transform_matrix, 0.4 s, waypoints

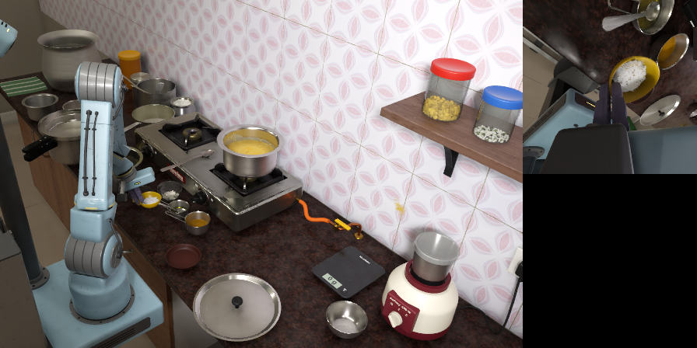R 300 238 126, 27 -14 -95, 86 -41 31, 3. Base. Camera -242 -935 1061, 56 62 -55, 77 -64 6
matrix: 0.428 0.861 0.274 0.300 0.904 -0.406 -0.135 0.238 -0.005 0.305 -0.952 0.126; gripper: 0.003
base: 0.000 0.000 0.000

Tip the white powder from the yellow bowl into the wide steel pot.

matrix: 0.585 0.779 0.224 0.348 0.811 -0.564 -0.155 0.238 0.006 0.273 -0.962 0.160; gripper: 0.000
